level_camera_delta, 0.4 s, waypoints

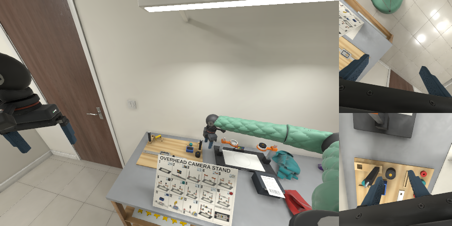R 288 623 615, 2 100 0, 16 0 -99, 53. L -370 258 255, 0 100 0, -96 0 -29, 110. Base. Camera 796, 0 50 87, 100 0 0

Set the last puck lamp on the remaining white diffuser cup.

R451577522500466502500 L500500500500500500500 B500500500
